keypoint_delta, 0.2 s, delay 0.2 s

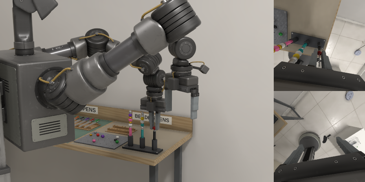R 140 362 1344, 0 100 0, 59 0 -81, 110. L 70 530 1720, 0 100 -1, 88 0 -47, 14. Camera 640, 0 21 98, 100 1 0

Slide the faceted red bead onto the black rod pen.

R500500500 L500497500513500493486500508
